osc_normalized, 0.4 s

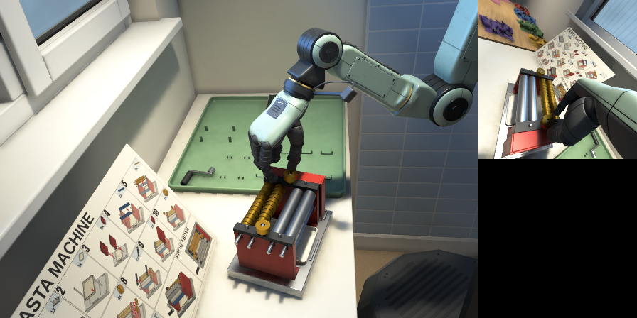R 210 488 157, 0 -1 -100, 6 100 -1, 17, tips 18 29 149, 21 77 149, 8 52 89, -14 48 80. Base. Camera -366 913 720, 70 -40 -59, -56 -82 -11

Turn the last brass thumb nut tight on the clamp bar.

[-0.148, -0.008, 0.002, 0.000, 0.000, 0.000, 0.73, 0.006, 0.005, -0.005, -0.005, 0.032, 0.008, 0.000, 0.000, 0.000, 0.000, 0.000, 0.000, 0.000, 0.000, 0.000]
